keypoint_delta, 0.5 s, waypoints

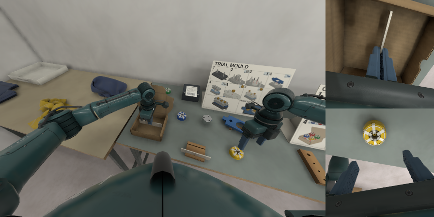R 362 422 205, 5 97 -22, 97 0 22, 80. L -69 486 369, 0 100 0, -25 0 -97, 2. Base. Head 0 46. Camera 534, 0 72 70, 100 0 0

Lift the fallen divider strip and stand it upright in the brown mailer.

R500500500 L500510500499499496501499504 B500500500
